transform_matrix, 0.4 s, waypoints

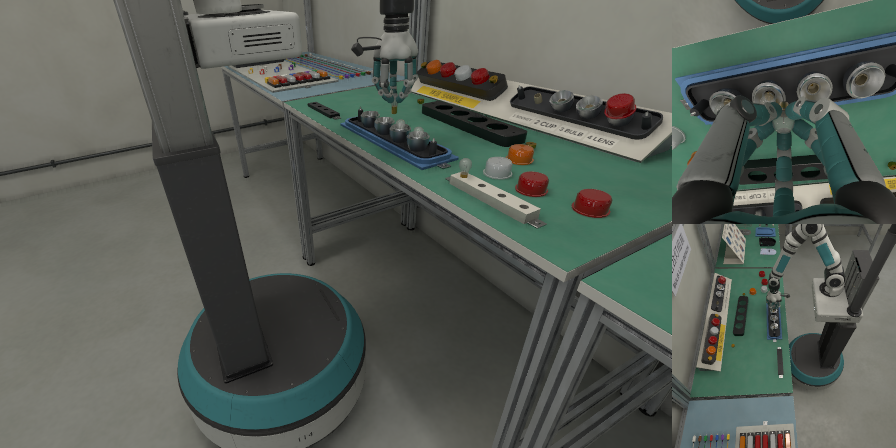R 426 -27 924, 0 0 -100, 88 48 0, 20, tips 0 -18 147, 16 -5 146, 10 14 146, -11 15 147, -17 -6 147. Base. Camera -92 -882 1167, 31 79 -53, 92 -40 -6
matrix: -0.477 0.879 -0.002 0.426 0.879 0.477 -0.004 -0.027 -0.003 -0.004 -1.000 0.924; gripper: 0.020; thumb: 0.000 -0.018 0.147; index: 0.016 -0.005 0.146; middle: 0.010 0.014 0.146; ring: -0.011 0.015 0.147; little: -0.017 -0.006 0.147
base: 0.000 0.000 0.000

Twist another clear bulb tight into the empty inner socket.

matrix: -0.629 0.777 -0.003 0.426 0.777 0.629 -0.002 0.023 0.000 -0.003 -1.000 0.896; gripper: 0.005; thumb: 0.000 -0.012 0.144; index: 0.009 -0.003 0.142; middle: 0.007 0.008 0.143; ring: -0.006 0.006 0.142; little: -0.008 -0.003 0.142
